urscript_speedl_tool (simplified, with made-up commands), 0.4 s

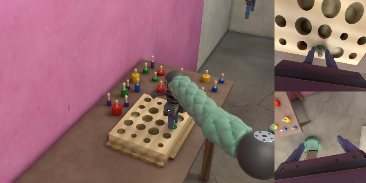R 586 625 1619, 0 100 0, 47 0 88, 110. L 140 871 1019, 0 100 0, 47 0 88, 34. Camera 942, -1 57 82, 100 1 0

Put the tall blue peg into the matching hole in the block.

right: speedl(in_tool([0.000, 0.000, 0.000, 0.00, 0.00, 0.00]), a=5)
right: rq_move(0)
left: speedl(in_tool([0.001, 0.003, -0.054, 0.00, 0.00, 0.00]), a=5)
left: rq_move(177)
